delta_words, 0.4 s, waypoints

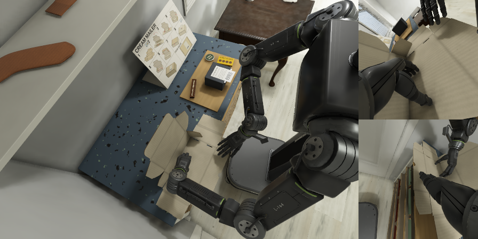R 150 926 248, 9 99 6, -86 11 -50, 25, tips 46 87 63, 23 120 81, 4 130 85, -15 122 82, -33 104 71. L -93 945 163, -7 100 2, -28 0 -96, 70, tips 13 2 105, 18 -81 105, 3 -80 105, -10 -81 102, -23 -81 89. Base. Camera 1759, -13 91 40, 99 14 0

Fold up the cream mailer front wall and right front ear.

R right 61 down 54 near 47 tipnear 6 ccw 4 tipleft 10 close 1t500500500i500501500m500499500r500500500 L down 8 near 1 tipaway 0 close 2t498498500i500503501m498498502r500500500l499499499 B500500500
